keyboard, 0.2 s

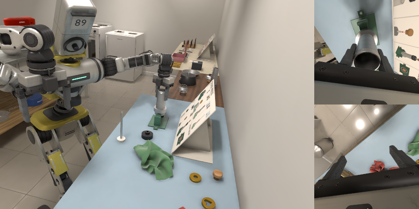R -293 318 566, 0 100 0, 62 0 78, 110. L 68 470 1096, 0 100 0, 76 0 -65, 50. Base. Camera 633, 4 43 90, 100 -9 0

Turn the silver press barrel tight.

L> e25 x10
